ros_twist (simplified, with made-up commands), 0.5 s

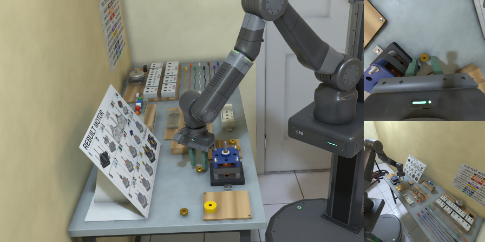R 554 -220 34, 0 0 -100, 17 -99 0, 34. Base. Camera 1355 616 826, -58 -66 -47, -71 70 -9

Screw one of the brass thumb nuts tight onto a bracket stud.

twist: {linear: {x: 0.000, y: -0.001, z: -0.028}, angular: {x: 0.00, y: -0.01, z: 0.00}}
gripper: {position: 0.034}
cmd_vel: {linear: {x: 0.000, y: 0.000}, angular: {z: 0.000}}
